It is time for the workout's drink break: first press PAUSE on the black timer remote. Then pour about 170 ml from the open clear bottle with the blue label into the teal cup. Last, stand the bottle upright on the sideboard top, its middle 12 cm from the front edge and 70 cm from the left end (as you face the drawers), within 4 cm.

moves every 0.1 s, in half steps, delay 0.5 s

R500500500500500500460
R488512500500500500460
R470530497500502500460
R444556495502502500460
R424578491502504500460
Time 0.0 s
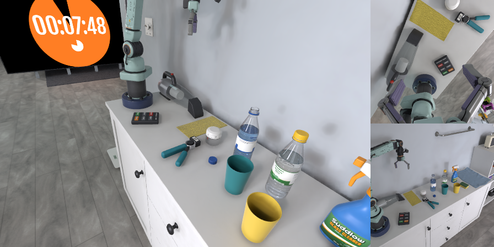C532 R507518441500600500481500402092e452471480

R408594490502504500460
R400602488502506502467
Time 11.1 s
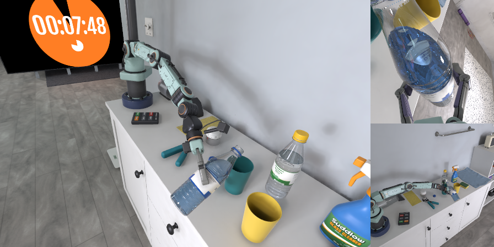C532 R516590330523556420482422440061e478541429

R496472498479500532500
R498474500484502526500
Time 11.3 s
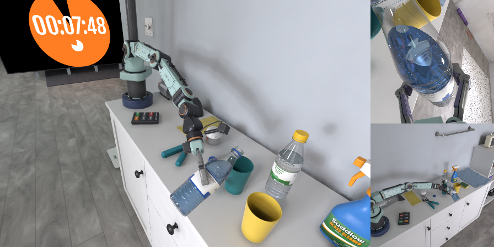C532 R515591329519554418487419443061e479543430

R498482500490502518500
R500490500
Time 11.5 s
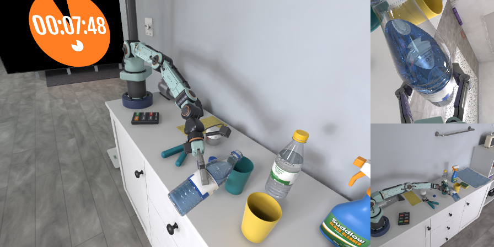C532 R514590329514550415496414449061e481545431

hold
R500498500498500502500
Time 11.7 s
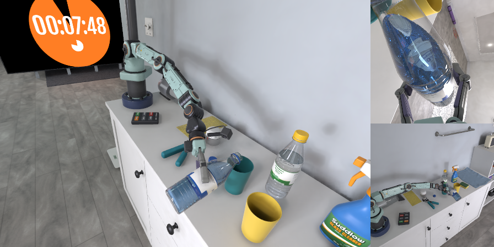C532 R514588329508546412506411454061e482546432

R500496500498500504500
hold
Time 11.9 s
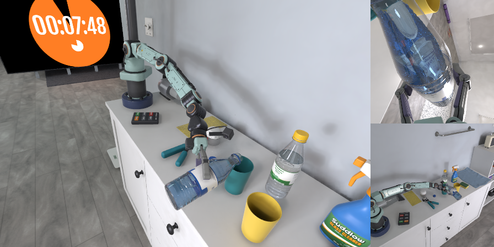C532 R514586329505543410512410458061e483546433

R502496500
R502496500498500502500
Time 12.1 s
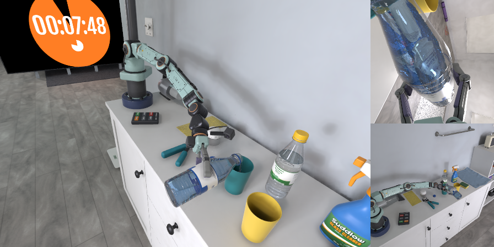C532 R514585329503541409515410459061e483547433

R500494500
R500494500498500504500
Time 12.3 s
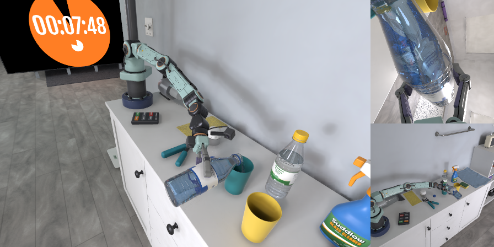C532 R514585329503541409515410460061e483547433

hold
R500496500498500504500
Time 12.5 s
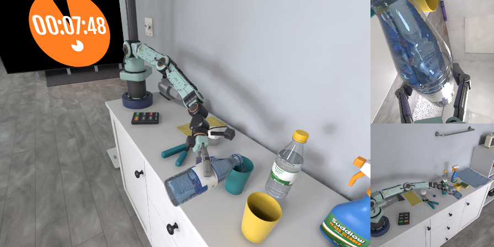C532 R514585329502541409516410460061e483547433

R500496500
R500496500498500502500
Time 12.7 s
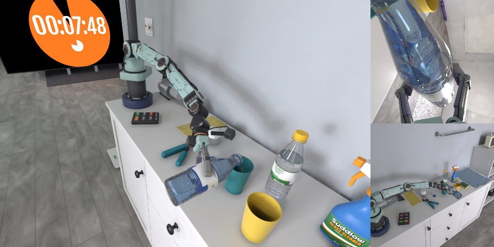C532 R514585329502540409517410460061e483547433

R500496500498500502500
R500496500
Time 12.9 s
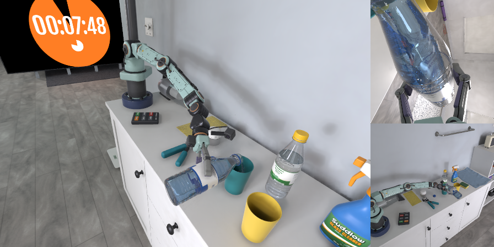C532 R514584329502540408517410461061e484547433

R502496500498498502500
R502496500498500502500
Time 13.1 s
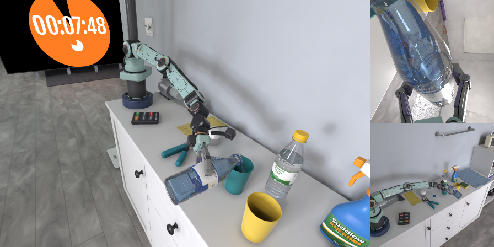C532 R514584329502540408518410461061e484547433

R502496500498500504500
R500496500
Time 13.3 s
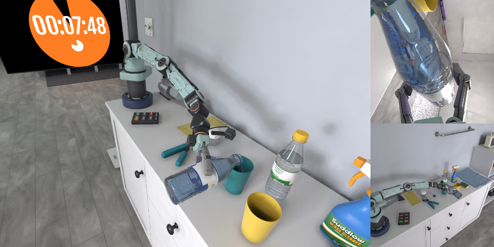C532 R514584329501539408519410462061e484547433

hold
R500496500498500502500
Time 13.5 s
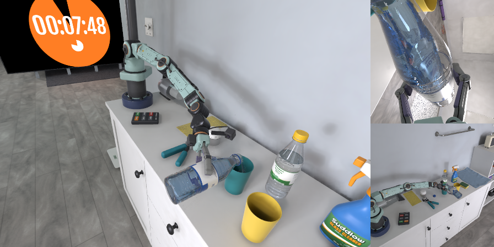C532 R514584329501539408519409462061e484547433

R500496500
R500496500498500504500
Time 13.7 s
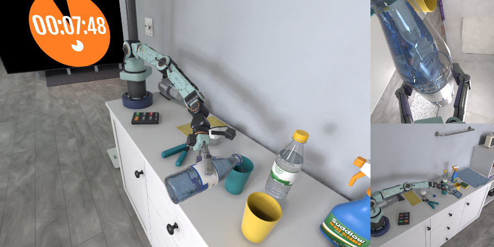C532 R514583329501538408520409463061e484548434

R500496500
hold
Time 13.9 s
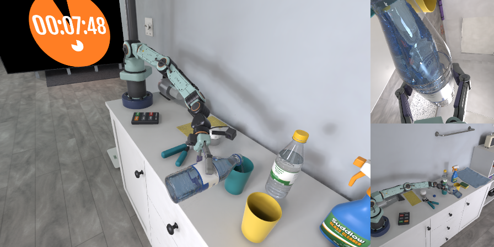C532 R514583329501538407521409463061e484548434

R500496500498500502500
R500496500
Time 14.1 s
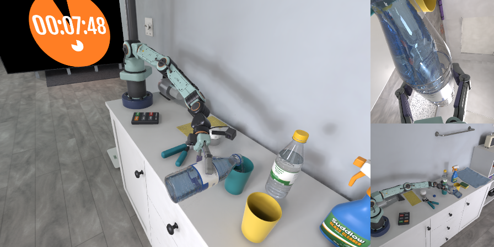C532 R514583328500538407521409463061e484548434

R500496502498500502500
hold
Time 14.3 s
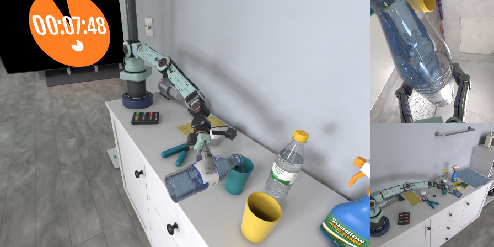C532 R514583328500537407522409464061e484548434

R500506500502500494500
R500516498508500486500
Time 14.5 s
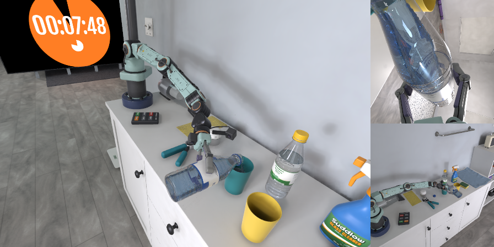C532 R514583329500537407523410464061e484548434

R500526498514500476500
R500530500518500470500
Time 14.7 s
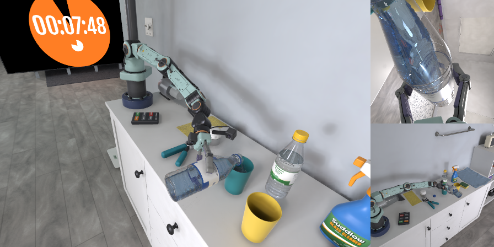C532 R514582329500536407523409465061e484548434

R502530502523500464500
R504530502523500464500
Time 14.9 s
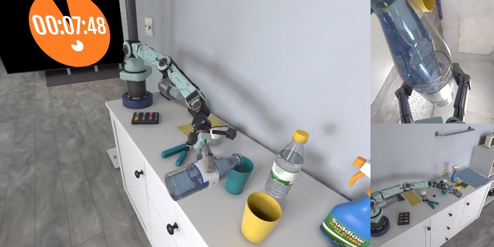C532 R514582329500536407523409465061e485547434

R506526504523500464500
R508518506523500464500
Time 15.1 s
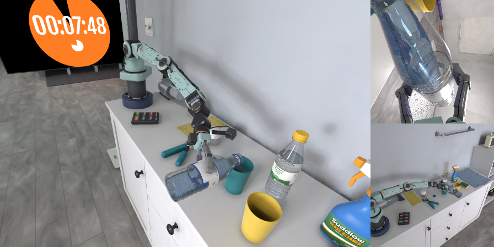C532 R514584328501538408519409463061e483548433

R508506506523500464500
R508498504521498466500
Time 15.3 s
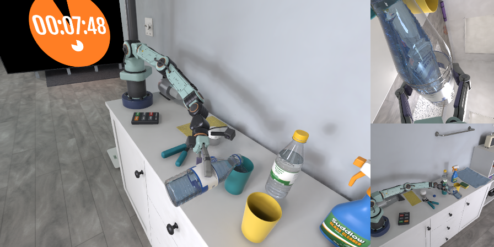C532 R514586329505543410511410458060e482546432

R506494504514498476500
hold
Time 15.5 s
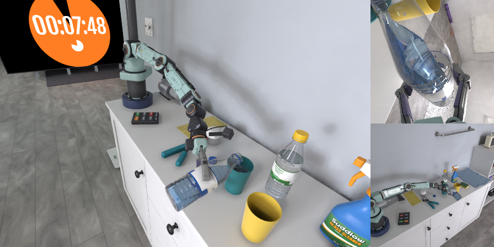C532 R514589329510548413501412452060e481546431

R502496502502500496500
hold
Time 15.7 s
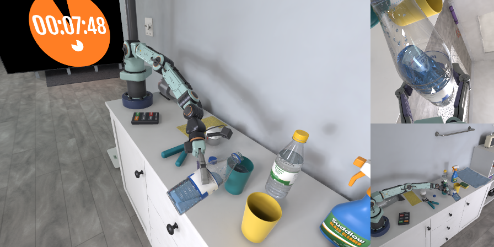C532 R515591329515552416492416446060e479544430

hold
hold
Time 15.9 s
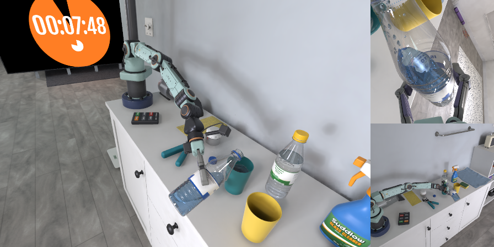C532 R515590330521555419484420441060e478542429

hold
hold
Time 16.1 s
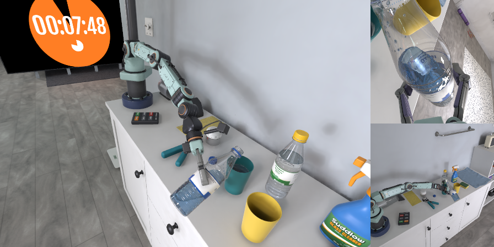C532 R516590330523556421482422440060e478541429

hold
hold
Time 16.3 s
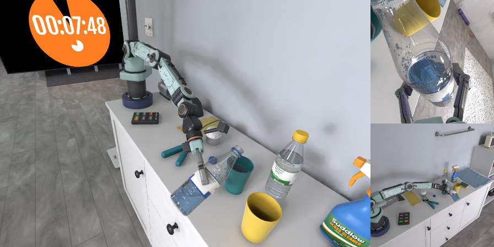C532 R516590330523556421481422440060e478541429

hold
hold
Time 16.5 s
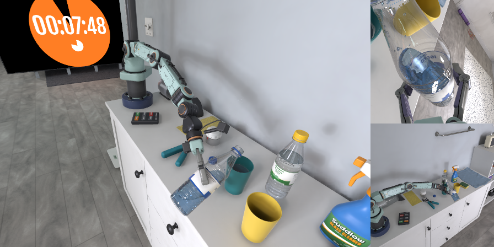C532 R516590330523556420482422440060e478541429

hold
hold
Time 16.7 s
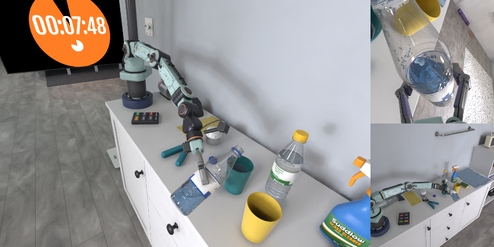C532 R516590330523556420482422440060e478541429

hold
hold
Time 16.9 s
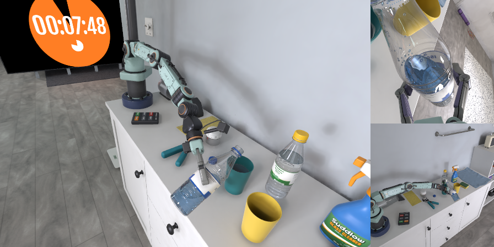C532 R516590330523556420482422440060e478541429

R502488508504502492500
R506476518510502480500
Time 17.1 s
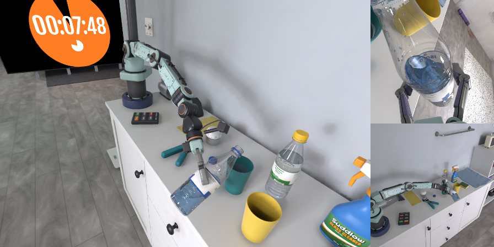C532 R516590330523556420482422440060e478541429

R513468532517504468500
R517470542521504462500
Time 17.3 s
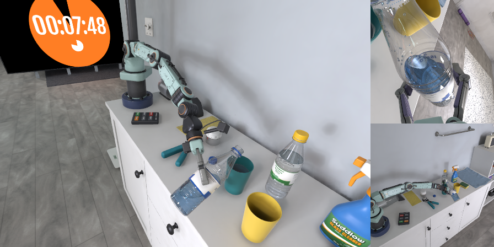C532 R516590330523556420482422440060e478541429

R519474550525504458500
R515478552525504456500
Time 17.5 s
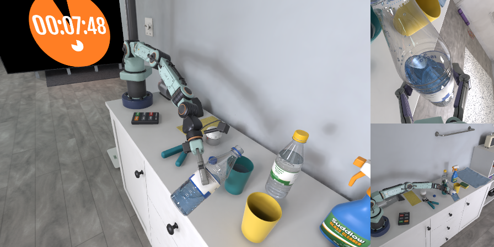C532 R516590330523556420482422440060e478540429

R511480552525504456500
R505484552525504456500
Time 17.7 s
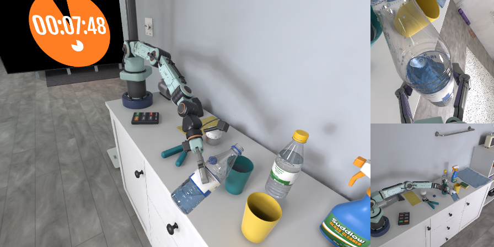C532 R516588331526557422476426438060e478534429

R501486550525504456500
R495490552525504456500
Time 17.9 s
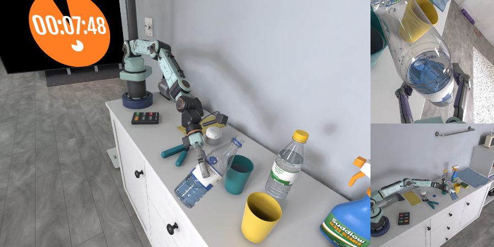C532 R518586335531558425467433434060e478528430

R491494552525504456500
R485500554525504456500
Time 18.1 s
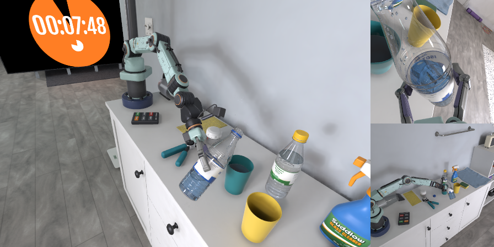C532 R519584339538559429458442430060e476522431

R479508552523504456500
R473518548523504458500
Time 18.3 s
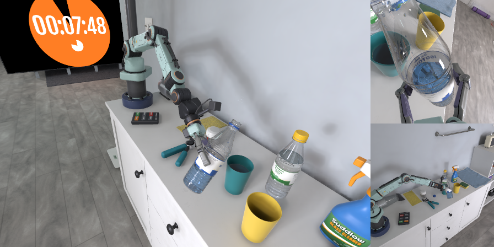C532 R520583344545558432451453427060e474517431

R473532540519504464500
R476544530514502474500
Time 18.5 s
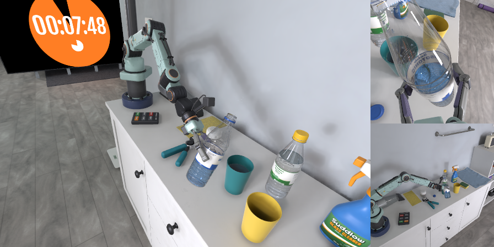C532 R519582348552557436444465425060e471514431

R484548518
R492542508504500494500
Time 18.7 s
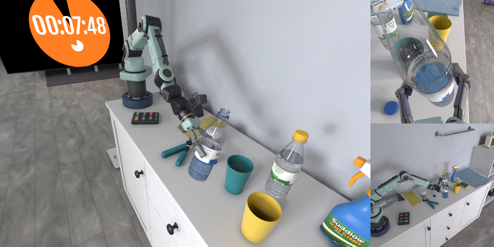C532 R518582353558554439440478423060e468511431

R498526502
hold
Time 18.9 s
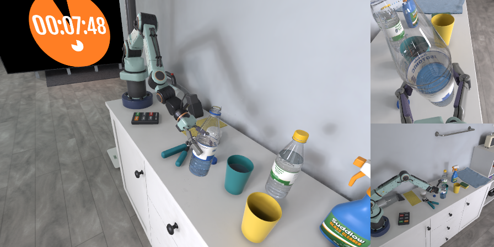C532 R516583357564550441437490423060e464511429

hold
hold
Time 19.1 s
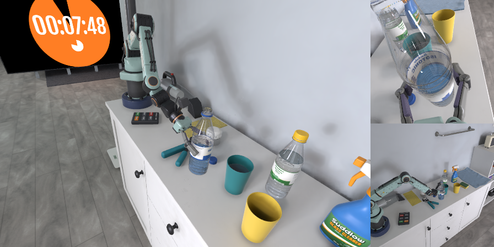C532 R514587359567548443436498423060e463514427

hold
R500502500500500500532
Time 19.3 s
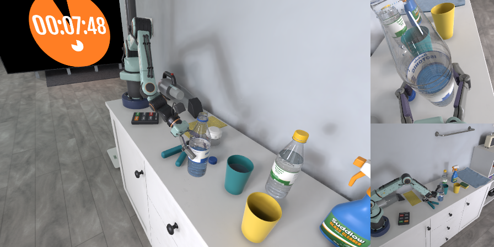C532 R514591360568547443436500423060e463516426

hold
hold
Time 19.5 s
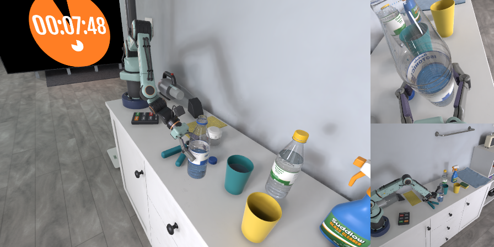C532 R514592360568547443436500423060e463516426

hold
hold
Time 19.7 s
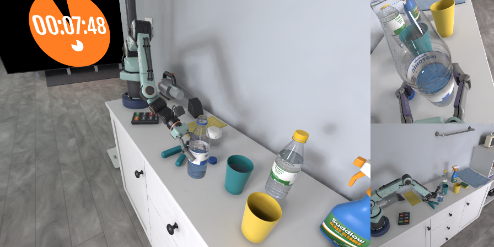C532 R514592360568547443436500423060e463516426

hold
R498498502
